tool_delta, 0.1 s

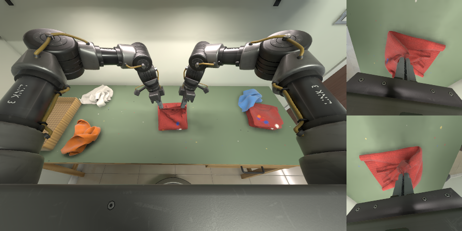R 55 508 434, -21 97 -13, 9 -12 -99, 3. L -70 509 431, 23 97 -12, -6 13 99, 3. Base. Head 0 54. Camera 1422, 0 81 58, 100 0 0

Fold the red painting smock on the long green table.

R504479515498501501498 L503524515502501499498 E500500
